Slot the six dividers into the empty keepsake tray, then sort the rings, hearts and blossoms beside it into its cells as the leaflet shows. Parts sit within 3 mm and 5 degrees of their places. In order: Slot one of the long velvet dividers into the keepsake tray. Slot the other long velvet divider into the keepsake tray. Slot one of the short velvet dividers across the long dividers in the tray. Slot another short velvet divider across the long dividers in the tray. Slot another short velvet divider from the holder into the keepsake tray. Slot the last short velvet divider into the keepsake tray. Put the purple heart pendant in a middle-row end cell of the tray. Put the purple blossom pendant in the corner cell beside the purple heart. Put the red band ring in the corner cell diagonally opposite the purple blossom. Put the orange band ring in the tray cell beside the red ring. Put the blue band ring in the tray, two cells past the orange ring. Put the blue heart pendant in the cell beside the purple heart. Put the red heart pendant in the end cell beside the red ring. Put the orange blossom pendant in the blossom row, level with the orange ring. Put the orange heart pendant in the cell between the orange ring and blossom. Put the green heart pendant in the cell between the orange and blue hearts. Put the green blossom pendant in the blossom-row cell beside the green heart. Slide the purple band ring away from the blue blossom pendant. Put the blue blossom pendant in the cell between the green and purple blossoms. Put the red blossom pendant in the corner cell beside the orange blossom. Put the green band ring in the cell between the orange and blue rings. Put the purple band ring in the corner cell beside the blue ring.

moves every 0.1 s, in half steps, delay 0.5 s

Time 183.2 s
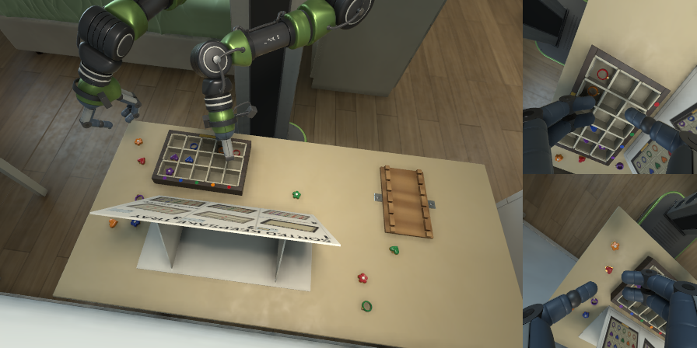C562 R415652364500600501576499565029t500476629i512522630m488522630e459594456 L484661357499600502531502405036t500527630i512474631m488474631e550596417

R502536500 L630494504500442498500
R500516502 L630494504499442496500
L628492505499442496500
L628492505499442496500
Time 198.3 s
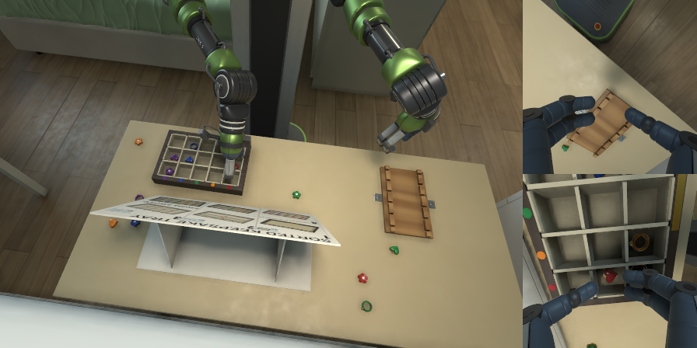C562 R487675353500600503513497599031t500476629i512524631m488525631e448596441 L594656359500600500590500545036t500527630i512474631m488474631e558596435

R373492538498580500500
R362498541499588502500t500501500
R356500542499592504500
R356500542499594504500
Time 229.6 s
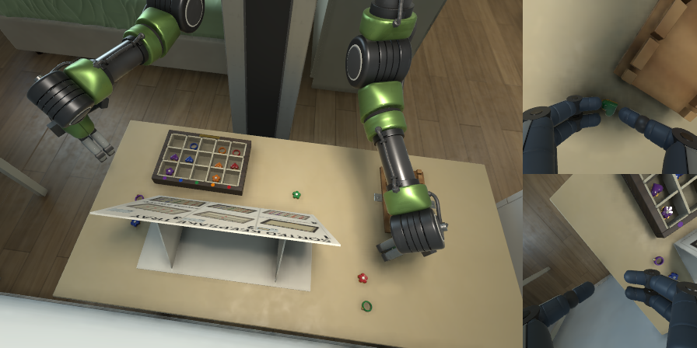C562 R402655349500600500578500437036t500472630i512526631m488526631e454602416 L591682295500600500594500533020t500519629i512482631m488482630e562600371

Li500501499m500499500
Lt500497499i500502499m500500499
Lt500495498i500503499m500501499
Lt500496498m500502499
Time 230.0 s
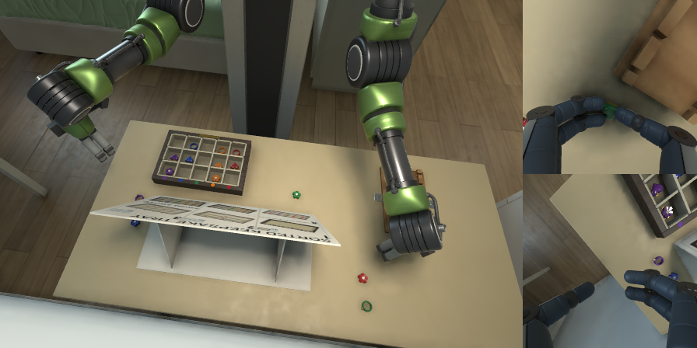C562 R402655349500600500578500437036t500472630i512526631m488526631e454602416 L591683295501600500594500533011t500515630i512485631m488488631e562600371

Lt500498499
Lm500501499
hold
Lt500499500
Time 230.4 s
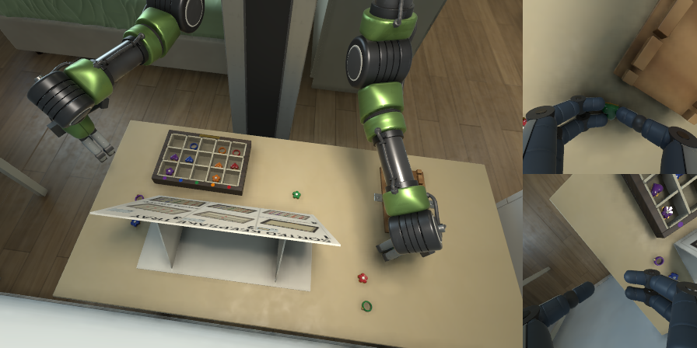C562 R402655349500600500578500437036t500472630i512526631m488526631e454602416 L591683295501600500594500533011t500516629i512486630m488490630e562600371

L500500502
hold
L501500504
hold
L500500502500500502500
L500500502i500503499m500502500
hold
L498500500
L490498494
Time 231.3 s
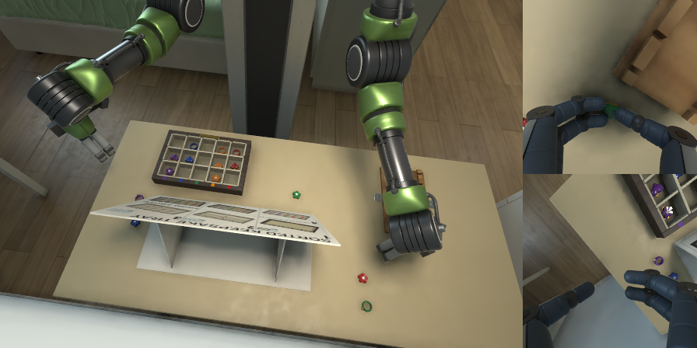C562 R402655349500600500578500437036t500472630i512526631m488526631e454602416 L591683295501600500594500533010t500514629i512486630m488490630e562600371

L482496484t500498499i500504498m500502499
L476496475
L473496472t500499500i500501500
L474498475t500499500
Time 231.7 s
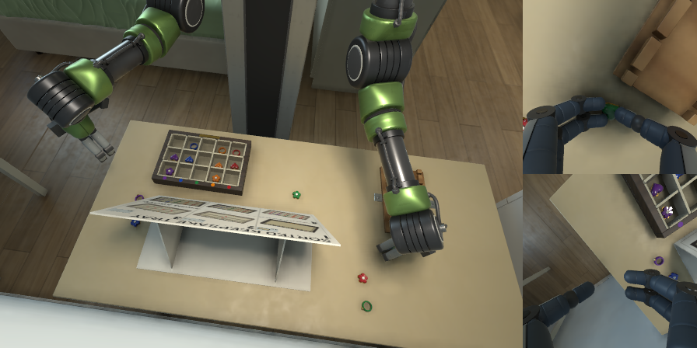C562 R402655349500600500578500437036t500472630i512526631m488526631e454602416 L591683295500600500594500533009t500515629i512486631m488491630e562600371

L475498479
L482498486
hold
hold
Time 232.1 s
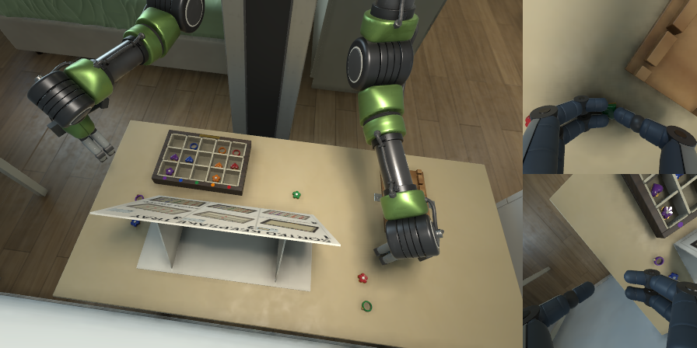C562 R402655349500600500578500437036t500472630i512526631m488526631e454602416 L588683292500600500594500533006t500513628i512489629m488492630e561600368

hold
hold
Lt500502501i500497501m500497501
Lt500507501i500492501m500490501
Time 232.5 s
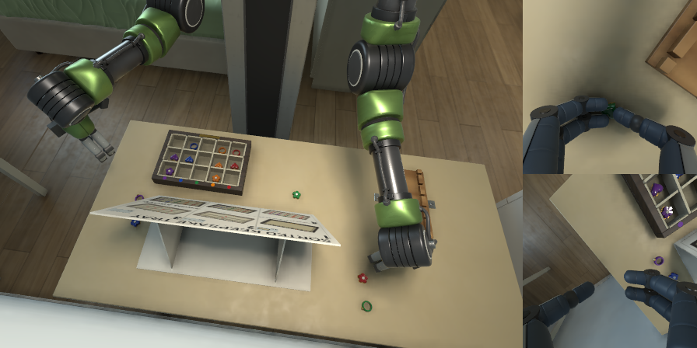C562 R402655349500600500578500437036t500472630i512526631m488526631e454602416 L584683289500600500594500533005t500513628i512489630m488492630e561599364

L500498502t500511501i500489501m500486501
Lm500487500
Li500494500m500492500
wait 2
L500496502
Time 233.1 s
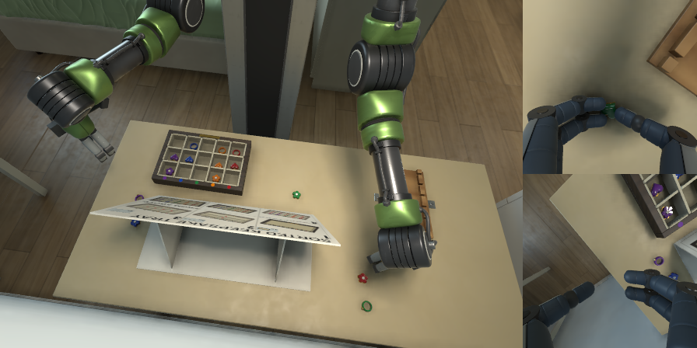C562 R402655349500600500578500437036t500472630i512526631m488526631e454602416 L584683289500600500594500533013t500516629i512485630m488487630e561599364

L500478502500498500500
L500456500500492500500
L500438498500468500500
L499432496498442500500
L499442494491418504500
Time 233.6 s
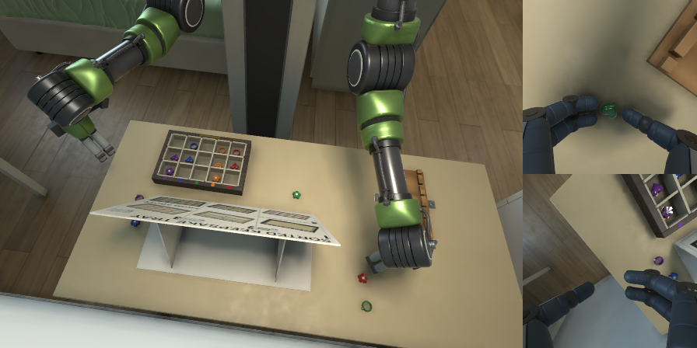C562 R402655349500600500578500437036t500472630i512526631m488526631e454602416 L584683289500600500594500533030t500524629i512477631m488477630e561599364

L499456494481408507500
L499472496471404507500
L498480499466406506500
L500484498465406508500
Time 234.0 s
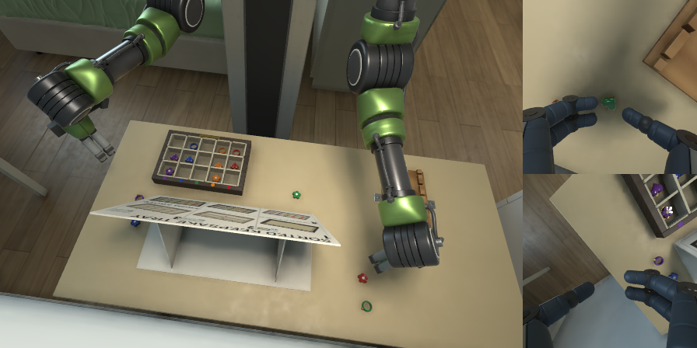C562 R402655349500600500578500437036t500472630i512526631m488526631e454602416 L584677288500600500592500539030t500524629i512477631m488477630e561599365

L499484496466406512500
L499486494471406517500
L498486492478406520500
L500486492485406524500
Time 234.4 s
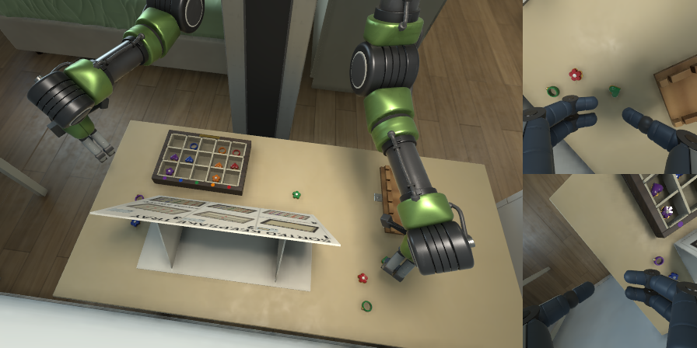C562 R402655349500600500578500437036t500472630i512526631m488526631e454602416 L584668287499599489559509580030t500524629i512477631m488477630e562598364

L500484492492406529500
L500484492503406530500
L500482490511408530500
L499484488521406526500
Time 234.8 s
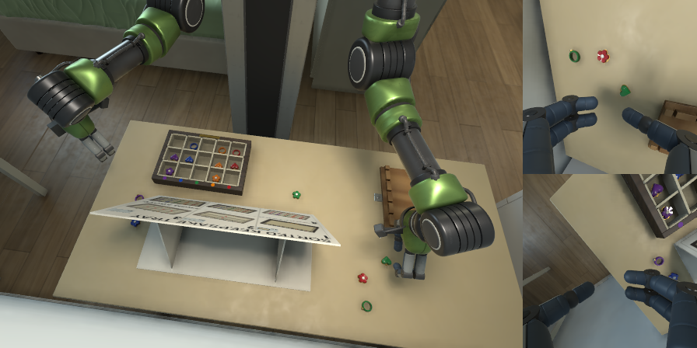C562 R402655349500600500578500437036t500472630i512526631m488526631e454602416 L584665285505595470505530595030t500524629i512477631m488477630e563600370

L500486490528406522500
L499484488530406524500
L500484490530406524500
L500484492519402520500
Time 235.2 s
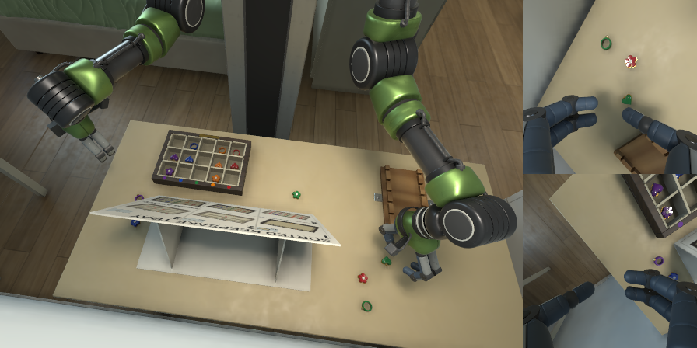C562 R402655349500600500578500437036t500472630i512526631m488526631e454602416 L583663283509595469447531579030t500524629i512477631m488477630e565600370

L500484492511400514500
L499484494503398505500
L498482492500398502500
L497484495498404500500
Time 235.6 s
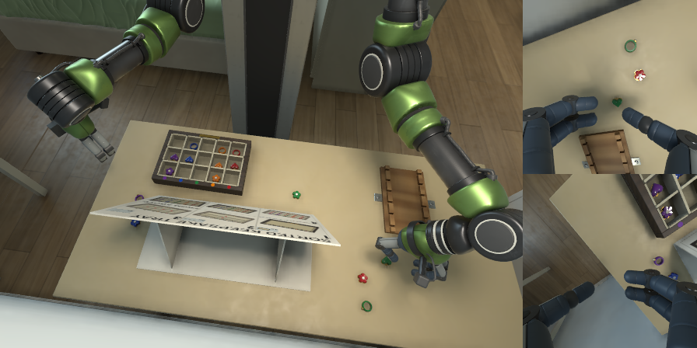C562 R402655349500600500578500437036t500472630i512526631m488526631e454602416 L583660281507599489409511539030t500524629i512477631m488477630e568598363

L496486493498416500500
L497490497498434500500
L499492496498454500500
L500496500498474500500
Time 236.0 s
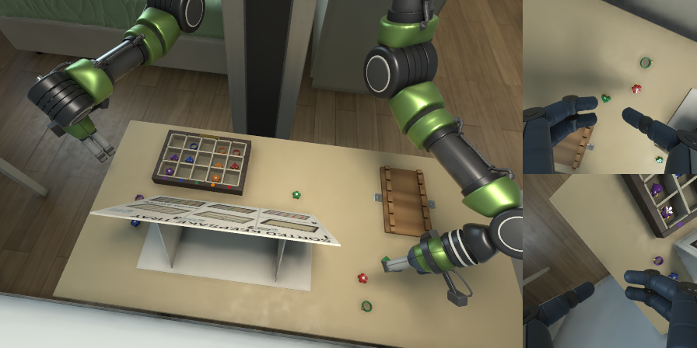C562 R402655349500600500578500437036t500472630i512526631m488526631e454602416 L583658280501600501402501480030t500524629i512477631m488477630e569598364

hold
hold
L500498502500500498500
hold
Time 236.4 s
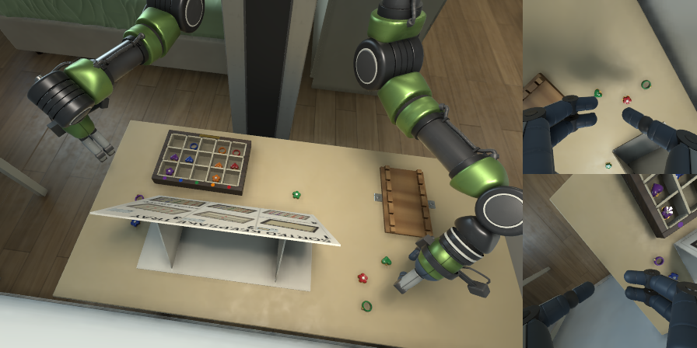C562 R402655349500600500578500437036t500472630i512526631m488526631e454602416 L583655278500600501426500432030t500524629i512477631m488477630e566600371

hold
B499500500
B491500500
B479500500
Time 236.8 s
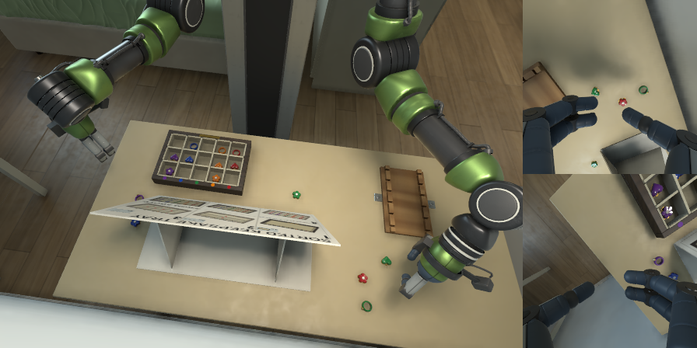C562 R402655349500600500578500437036t500472630i512526631m488526631e454602416 L583655278499600500435499424030t500524629i512477631m488477630e565601373

B471500500
B475500500
L500496508
hold
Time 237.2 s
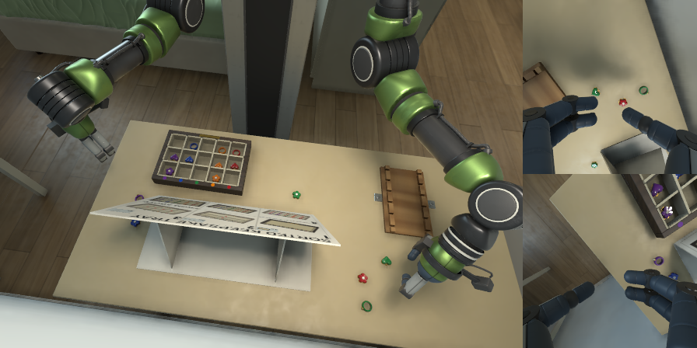C562 R402655349500600500578500437036t500472630i512526631m488526631e454602416 L583655278500600500435500424030t500524629i512477631m488477630e565601373

hold
hold
hold
hold
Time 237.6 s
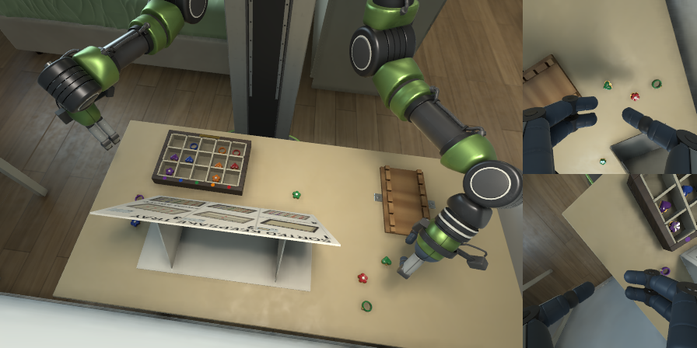C562 R403655358500600500578500437036t500472630i512526631m488526631e455602426 L584655286500600500435500424030t500524629i512477631m488477630e566601383

hold
hold
hold
hold
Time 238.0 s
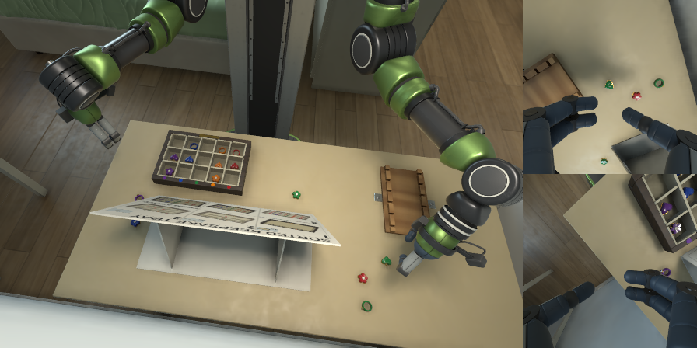C562 R403656358500600500578500437036t500472630i512526631m488526631e455602426 L584656287500600500434500424030t500524629i512477631m488477630e567601383

hold
hold
R501500504 L501500504
R499512504e500514500 L501510504e500512500
